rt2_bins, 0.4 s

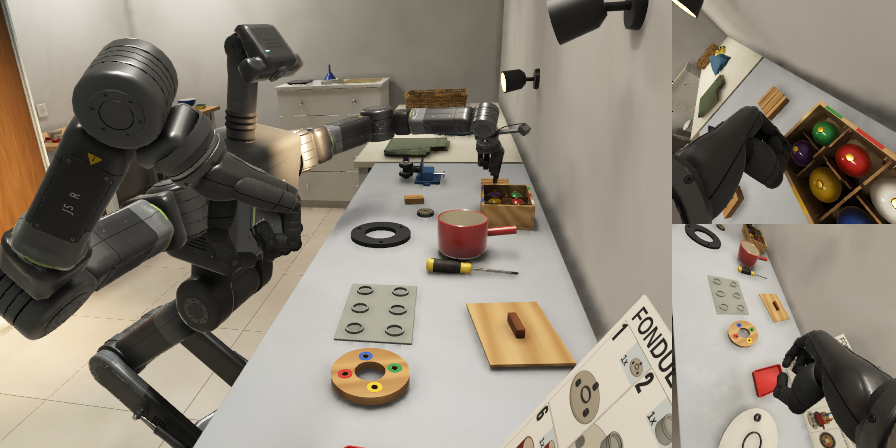R 384 -466 1083, 0 0 -100, 57 82 0, 1, tips 18 34 107, 19 59 108, 7 43 74, -10 40 66, -22 39 60. L 502 638 876, 0 0 -100, -7 -100 0, 0, tips 21 -44 80, 17 -48 125, 6 -43 75, -10 -40 66, -23 -39 60. Base. Camera 663 -886 1316, -38 85 -35, 92 39 -5

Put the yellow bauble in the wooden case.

0 128 128 128 128 128 128 251 128 128 128 128 128 128 128 128 128 128 128 128 128 128 128 128 128 138 128 128 128 255 128 128 128 128 128 128 128 128 128 128 128 128 128 128 128 128 128 128
